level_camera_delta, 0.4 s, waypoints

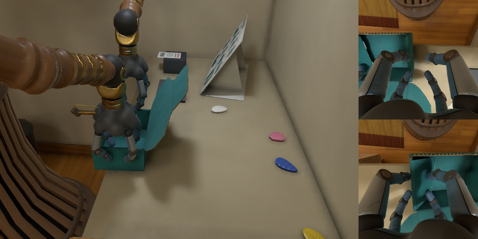R -164 621 810, 0 99 15, 72 -10 68, 66, tips 0 -40 179, 42 2 180, 0 45 181, -40 0 179. L -158 586 1054, 0 100 -3, -69 2 73, 58, tips 0 39 179, 39 0 179, 0 -39 179, -39 0 179. Base. Camera 689, 2 53 85, 100 -3 0

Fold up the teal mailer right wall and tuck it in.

R502536502483500500491t500501500i490493497m500493497r500501499 L501516502504500500518t500501500i506496503m503481506r499500500 B500500500
